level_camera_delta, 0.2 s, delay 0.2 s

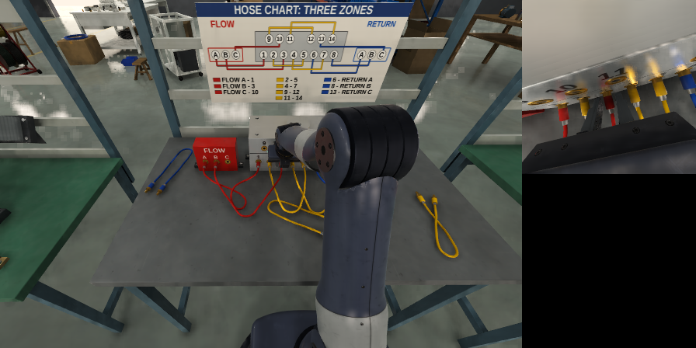R 80 525 610, -1 87 49, 100 0 1, 26. Base. Head 0 44. Camera 585, 0 69 72, 100 0 0

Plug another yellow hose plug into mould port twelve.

R513462463500523499507 B500500500 E499500
